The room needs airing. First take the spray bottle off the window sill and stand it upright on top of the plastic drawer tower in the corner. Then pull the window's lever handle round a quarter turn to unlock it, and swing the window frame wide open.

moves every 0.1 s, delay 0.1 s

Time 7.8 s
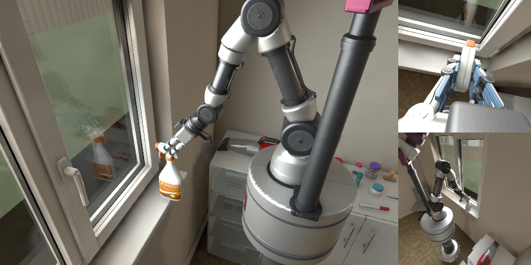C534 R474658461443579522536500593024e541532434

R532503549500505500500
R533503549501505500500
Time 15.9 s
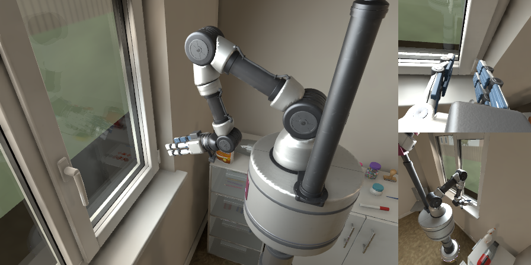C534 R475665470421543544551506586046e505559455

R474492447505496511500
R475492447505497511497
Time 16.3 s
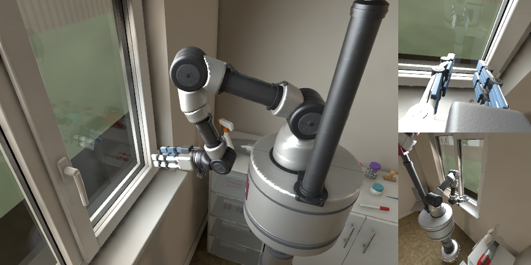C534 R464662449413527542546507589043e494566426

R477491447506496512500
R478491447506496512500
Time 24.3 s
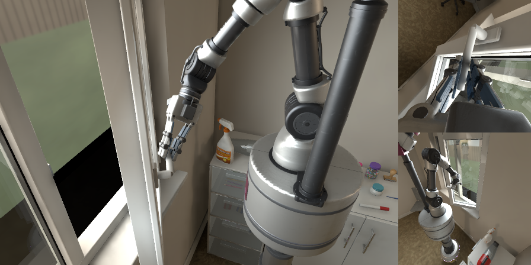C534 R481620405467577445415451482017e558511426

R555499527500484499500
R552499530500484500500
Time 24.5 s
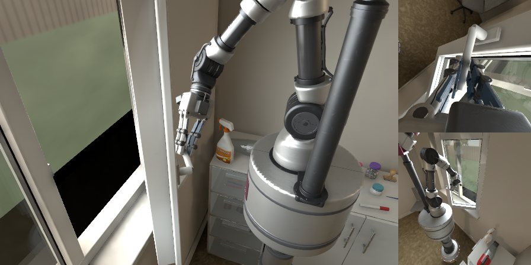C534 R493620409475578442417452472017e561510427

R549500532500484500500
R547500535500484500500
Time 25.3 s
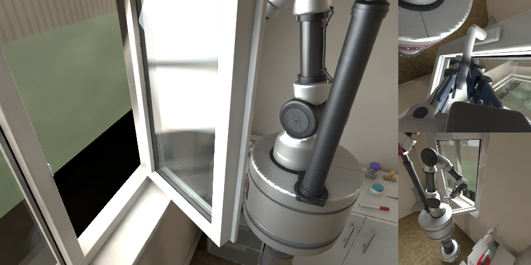C534 R526619434500578437435453441017e566510433

R502501503499499500500
hold
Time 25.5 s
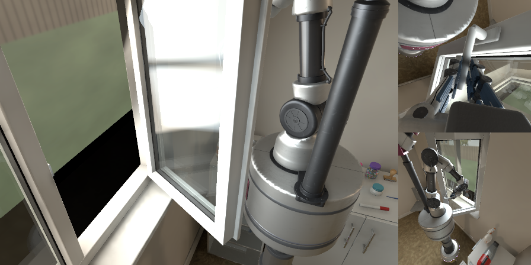C534 R528619435501578438436453440017e566510434

R499501501
hold
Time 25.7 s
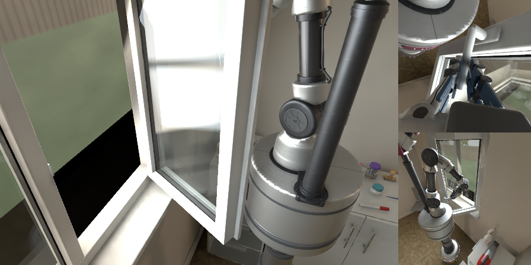C534 R528619435502578437436453439017e565510434

hold
R499496501
R500500499500500500521
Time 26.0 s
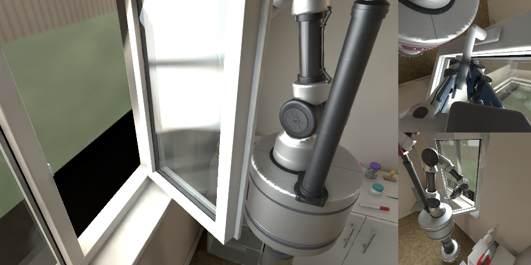C534 R528619435502578437436453439017e565510434

R499500499
R499500499
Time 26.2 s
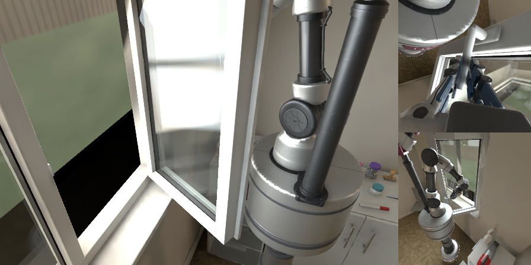C534 R528619435502578438436453439018e566510433

hold
hold
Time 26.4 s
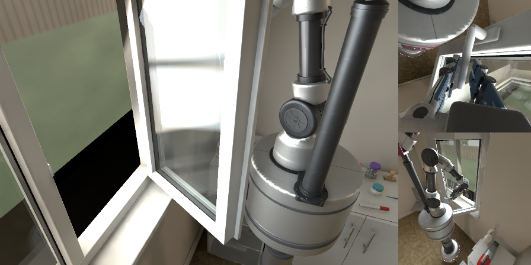C534 R528619436502578438436453439032e566510433

hold
R501499500
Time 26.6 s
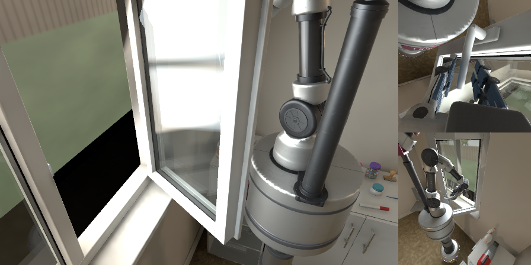C534 R528619435502578437436453439038e566510434

R500495504
R501490510
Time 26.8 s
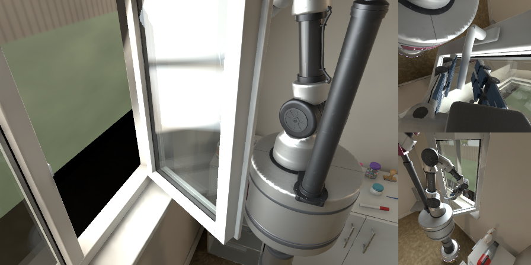C534 R528619435502578437436453439038e566510433

R504484519
R509480527
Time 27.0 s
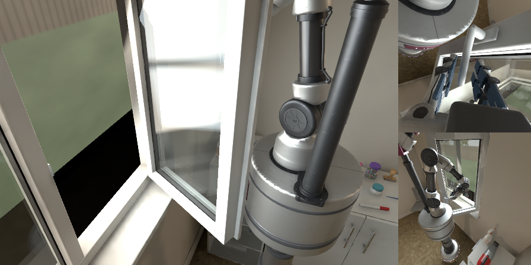C534 R528616438502578437436453439038e566510433

R514481531
R517484531
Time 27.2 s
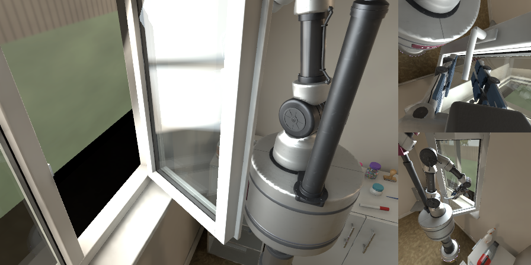C534 R530612444501578437436453440038e567510433

R514489525
R510492518
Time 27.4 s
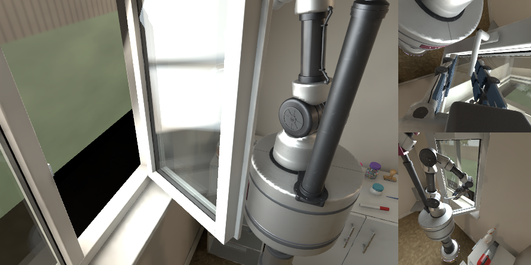C534 R534609450501578437436452440038e568510434

R505496508
R502499503500500500500
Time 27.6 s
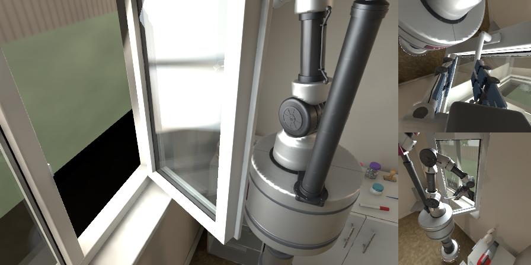C534 R536608453501578437436452440038e569510436

hold
hold
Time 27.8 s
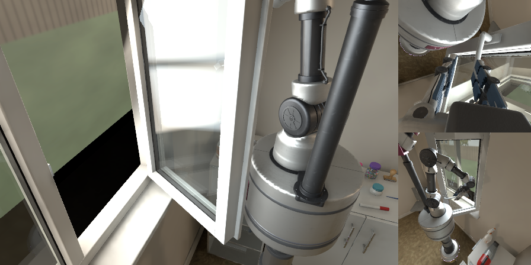C534 R536607454501578437436452440038e569510436

hold
hold
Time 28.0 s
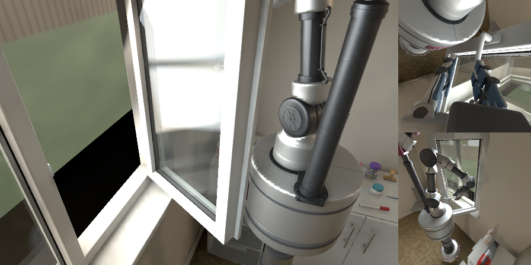C534 R536608454501578437436452440038e569510436

hold
hold
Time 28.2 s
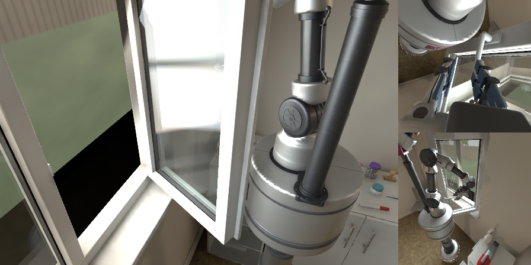C534 R536608454501578437436452440038e569510436

hold
hold
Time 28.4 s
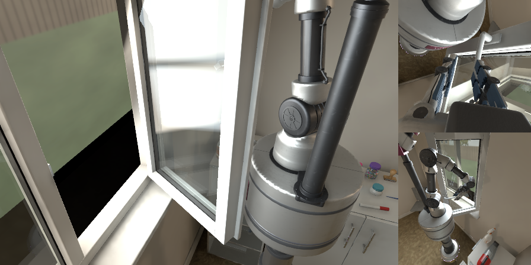C534 R536608453501578437436452440038e569510436

hold
hold
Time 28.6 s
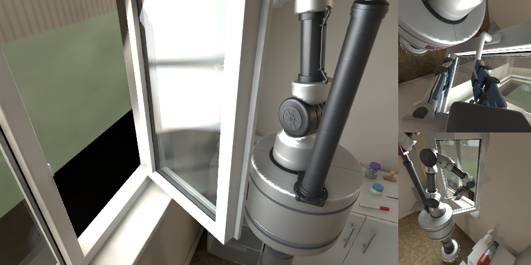C534 R536608454501578437436452440038e569510436

done
